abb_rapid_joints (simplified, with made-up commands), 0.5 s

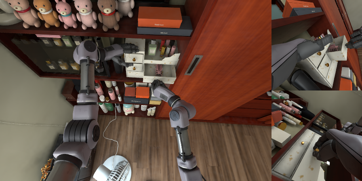R joints 0 -1 115 37 -42 -117, 586 -213 950, 95 -23 -21, 24 97 0, 6, tips 15 38 123, 21 57 125, 5 59 124, -12 42 56, -28 40 50. L joints 55 -13 56 47 -78 -52, 698 -40 1036, 10 -45 -89, -37 81 -45, 57, tips 92 -65 76, 29 -132 109, 5 -142 112, -19 -136 106, -43 -115 93. Torso joints 462. Base. Head -10 61. Camera 226 -12 1558, 48 -9 -87, -18 -98 0
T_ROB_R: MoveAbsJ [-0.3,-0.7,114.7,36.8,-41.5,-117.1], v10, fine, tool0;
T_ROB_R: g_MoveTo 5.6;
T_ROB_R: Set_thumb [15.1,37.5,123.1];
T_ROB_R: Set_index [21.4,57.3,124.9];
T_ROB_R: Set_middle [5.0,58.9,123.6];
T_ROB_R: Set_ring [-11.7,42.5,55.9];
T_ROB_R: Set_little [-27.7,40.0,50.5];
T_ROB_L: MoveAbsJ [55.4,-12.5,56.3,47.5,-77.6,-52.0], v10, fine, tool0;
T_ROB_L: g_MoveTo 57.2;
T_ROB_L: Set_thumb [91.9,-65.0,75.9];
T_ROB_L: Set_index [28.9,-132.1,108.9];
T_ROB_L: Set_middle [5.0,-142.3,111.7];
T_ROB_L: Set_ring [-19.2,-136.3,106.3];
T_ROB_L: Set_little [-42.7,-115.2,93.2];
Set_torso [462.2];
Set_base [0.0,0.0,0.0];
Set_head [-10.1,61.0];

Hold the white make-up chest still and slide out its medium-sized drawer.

T_ROB_R: MoveAbsJ [-5.9,-3.0,121.0,35.3,-42.8,-117.7], v80, fine, tool0;
T_ROB_R: g_MoveTo 0.0;
T_ROB_R: Set_thumb [20.2,70.4,105.1];
T_ROB_R: Set_index [19.5,38.6,116.5];
T_ROB_R: Set_middle [5.0,44.7,117.2];
T_ROB_R: Set_ring [-11.6,42.6,55.7];
T_ROB_R: Set_little [-27.3,39.4,50.9];
T_ROB_L: MoveAbsJ [55.7,-13.2,54.2,44.2,-78.5,-50.5], v30, fine, tool0;
T_ROB_L: g_MoveTo 45.1;
T_ROB_L: Set_thumb [91.9,-65.1,76.0];
T_ROB_L: Set_index [28.5,-132.0,108.4];
T_ROB_L: Set_middle [5.0,-129.4,120.0];
T_ROB_L: Set_ring [-18.4,-132.4,108.9];
T_ROB_L: Set_little [-42.2,-113.4,95.1];
Set_base [-0.2,0.0,0.0];
